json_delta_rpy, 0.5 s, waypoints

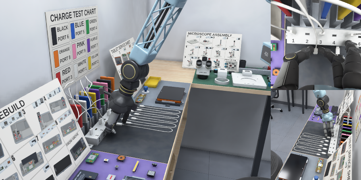R 811 104 40, 36 -9 -93, -21 -98 2, 9, tips 0 -18 175, 30 101 174, 0 15 177, -30 94 176. Base. Camera 640 1054 574, 7 -93 -36, -100 -8 1

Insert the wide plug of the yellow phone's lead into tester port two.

{"arm": {"position": {"x": -3.1, "y": 0.5, "z": 10.4}, "rotation": {"roll": 0.3, "pitch": 0.0, "yaw": 0.0}, "grip": 0.00, "thumb": {"thumb_x": 0.0, "thumb_y": 19.4, "thumb_z": -8.6}, "index": {"index_x": 0.0, "index_y": -1.2, "index_z": 0.5}, "middle": {"middle_x": 0.0, "middle_y": -30.1, "middle_z": -15.0}, "ring": {"ring_x": 0.0, "ring_y": 0.1, "ring_z": -0.1}}}
